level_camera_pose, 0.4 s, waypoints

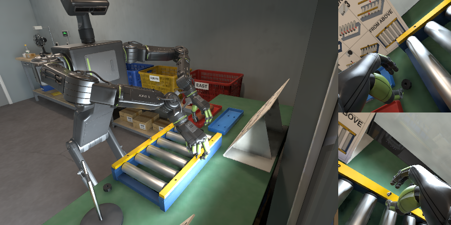R 77 466 606, 1 100 1, 79 0 -61, 36, tips 15 21 124, 24 73 125, 6 72 125, -10 41 65, -21 40 58. L 135 484 895, 1 100 0, -80 0 60, 43, tips 15 -18 124, 24 -76 125, 7 -77 126, -10 -40 66, -21 -39 60. Base. Camera 562, -3 43 90, 100 6 0
R519617401501600501579500439036t500500500i500500500m500500500r500500500l500500500 L534621474501600500420500560043t500500500i500500500m500500500r500500500l500500500 B500500500

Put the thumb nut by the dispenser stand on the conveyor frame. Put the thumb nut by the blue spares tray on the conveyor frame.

R501610397501600501579500438044t500496500i500504500m500504500r500499501l500499501 L534624474501600500420501559043m500501500r500500499
